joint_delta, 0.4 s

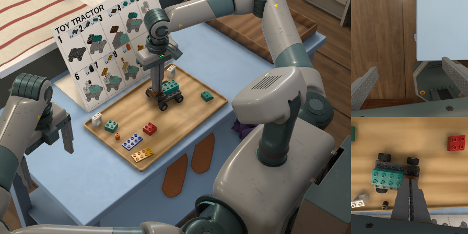R joints 104 47 -106 106 -83 82 -106, 588 -269 79, 0 0 -100, 29 96 0, 4. L joints 111 49 -87 113 -70 102 -113, 517 252 247, 0 0 -100, 0 -100 0, 128. Torso joints 579. Camera -216 749 1358, 39 -55 -74, -79 -61 3

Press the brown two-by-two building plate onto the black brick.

R507485500500505503571532 L501501501502501501501500
